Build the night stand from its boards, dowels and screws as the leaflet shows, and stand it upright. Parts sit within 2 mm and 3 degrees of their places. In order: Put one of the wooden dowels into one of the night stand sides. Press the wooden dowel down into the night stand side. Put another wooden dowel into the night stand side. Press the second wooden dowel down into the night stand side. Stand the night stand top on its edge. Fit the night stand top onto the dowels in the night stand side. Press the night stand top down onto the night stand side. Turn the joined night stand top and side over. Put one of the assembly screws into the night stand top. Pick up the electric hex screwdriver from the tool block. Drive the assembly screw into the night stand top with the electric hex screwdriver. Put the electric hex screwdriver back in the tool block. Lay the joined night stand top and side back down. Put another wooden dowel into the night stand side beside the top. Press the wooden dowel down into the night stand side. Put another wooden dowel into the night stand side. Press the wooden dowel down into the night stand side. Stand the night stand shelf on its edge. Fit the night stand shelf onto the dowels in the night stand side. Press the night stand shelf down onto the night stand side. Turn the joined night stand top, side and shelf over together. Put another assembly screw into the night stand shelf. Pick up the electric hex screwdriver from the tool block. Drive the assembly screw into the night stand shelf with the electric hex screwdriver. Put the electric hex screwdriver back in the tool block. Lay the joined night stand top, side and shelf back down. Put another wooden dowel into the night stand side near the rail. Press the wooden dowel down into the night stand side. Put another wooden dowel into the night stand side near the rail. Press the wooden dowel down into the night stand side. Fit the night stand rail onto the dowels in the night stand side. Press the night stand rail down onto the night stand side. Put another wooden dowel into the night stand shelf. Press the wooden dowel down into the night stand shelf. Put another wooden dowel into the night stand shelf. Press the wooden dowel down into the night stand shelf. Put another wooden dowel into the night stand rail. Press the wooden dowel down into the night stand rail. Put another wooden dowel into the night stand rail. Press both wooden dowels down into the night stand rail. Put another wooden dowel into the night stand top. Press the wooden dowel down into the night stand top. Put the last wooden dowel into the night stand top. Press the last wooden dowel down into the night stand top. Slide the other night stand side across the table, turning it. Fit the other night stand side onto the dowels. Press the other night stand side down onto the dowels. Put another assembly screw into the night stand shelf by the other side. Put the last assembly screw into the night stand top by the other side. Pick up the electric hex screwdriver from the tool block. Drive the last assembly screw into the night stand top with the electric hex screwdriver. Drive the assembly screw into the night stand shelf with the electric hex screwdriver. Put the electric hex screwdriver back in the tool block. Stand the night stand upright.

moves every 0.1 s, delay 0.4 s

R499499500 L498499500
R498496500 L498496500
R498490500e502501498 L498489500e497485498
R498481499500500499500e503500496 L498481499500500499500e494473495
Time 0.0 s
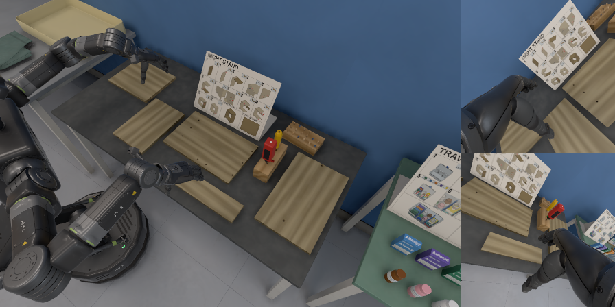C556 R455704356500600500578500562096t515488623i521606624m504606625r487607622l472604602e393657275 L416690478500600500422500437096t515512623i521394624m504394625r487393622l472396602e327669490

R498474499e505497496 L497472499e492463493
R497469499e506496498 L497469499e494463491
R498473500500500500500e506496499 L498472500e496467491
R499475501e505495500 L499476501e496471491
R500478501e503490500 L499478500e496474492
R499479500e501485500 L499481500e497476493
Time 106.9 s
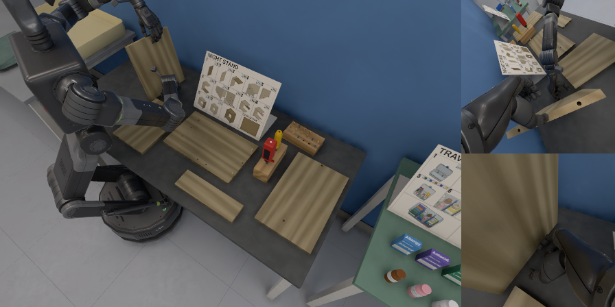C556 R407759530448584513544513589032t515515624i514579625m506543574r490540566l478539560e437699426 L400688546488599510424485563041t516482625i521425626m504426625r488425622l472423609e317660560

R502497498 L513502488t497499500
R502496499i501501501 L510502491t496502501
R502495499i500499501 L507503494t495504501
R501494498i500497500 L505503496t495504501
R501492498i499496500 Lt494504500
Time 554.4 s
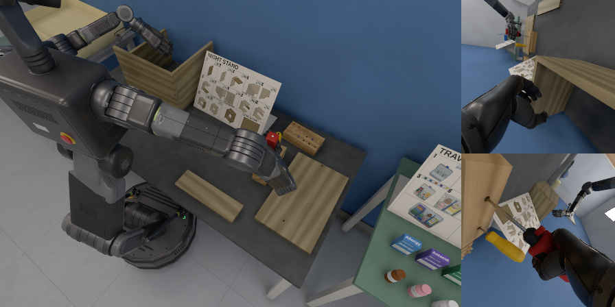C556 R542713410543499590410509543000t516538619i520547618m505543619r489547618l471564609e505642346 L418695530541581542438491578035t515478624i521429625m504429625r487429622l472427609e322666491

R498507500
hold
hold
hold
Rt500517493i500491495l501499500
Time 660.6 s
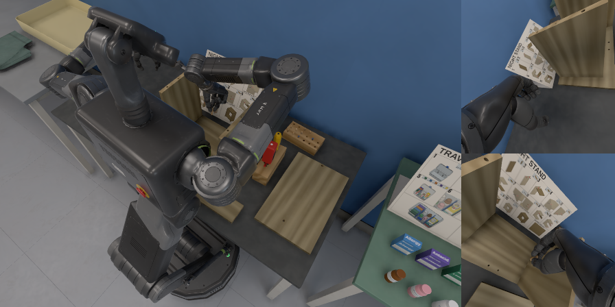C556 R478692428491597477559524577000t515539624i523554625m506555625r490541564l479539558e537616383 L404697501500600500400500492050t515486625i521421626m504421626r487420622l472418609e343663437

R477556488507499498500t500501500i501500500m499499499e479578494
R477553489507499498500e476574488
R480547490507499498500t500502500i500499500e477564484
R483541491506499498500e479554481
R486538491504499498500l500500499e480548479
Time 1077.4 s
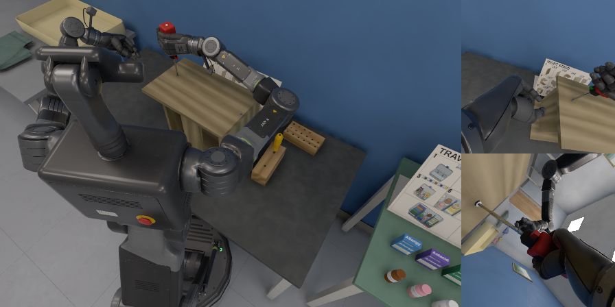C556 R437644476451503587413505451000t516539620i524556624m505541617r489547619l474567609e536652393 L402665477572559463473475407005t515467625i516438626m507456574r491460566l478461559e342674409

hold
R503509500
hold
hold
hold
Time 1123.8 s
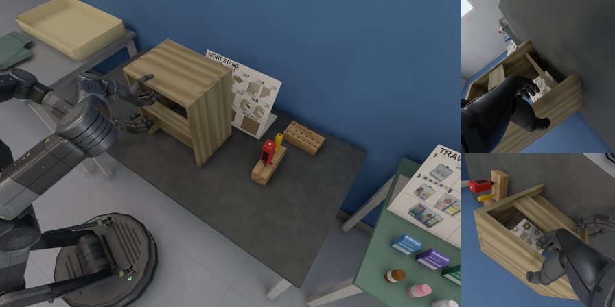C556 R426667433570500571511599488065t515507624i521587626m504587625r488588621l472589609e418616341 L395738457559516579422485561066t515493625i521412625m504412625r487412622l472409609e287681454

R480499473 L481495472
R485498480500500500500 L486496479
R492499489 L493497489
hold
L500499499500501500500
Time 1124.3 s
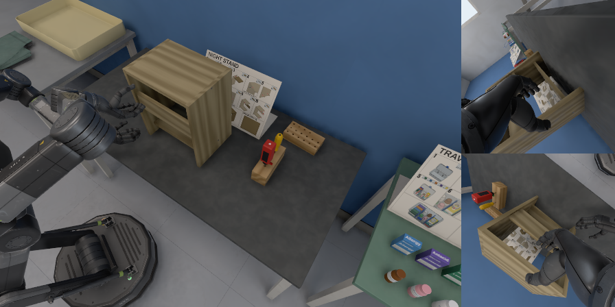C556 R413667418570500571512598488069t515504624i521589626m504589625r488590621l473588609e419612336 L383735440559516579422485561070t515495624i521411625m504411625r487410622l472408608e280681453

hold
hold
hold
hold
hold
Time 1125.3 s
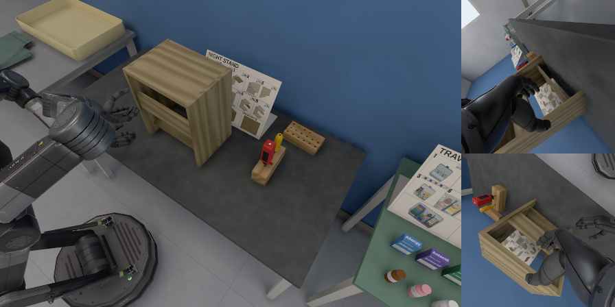C556 R410666415570500571512598488069t515504624i521589626m504589625r488590621l473588610e419611336 L380735437560516579423485562070t515495624i521411625m504411625r487410622l472408608e278681452

hold
hold
hold
hold
hold
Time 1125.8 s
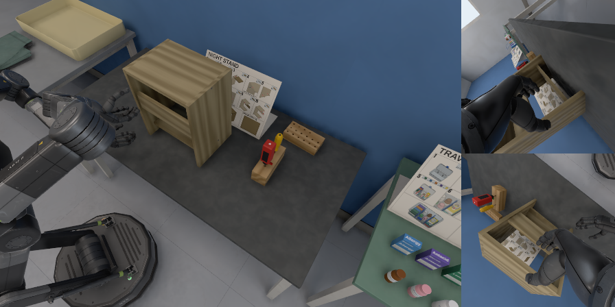C556 R410666415570500571512598488069t515504624i521589626m504589625r488590621l473588610e419611336 L380735437560516579423485562070t515495624i521411625m504411625r487410622l472408608e278681452

done
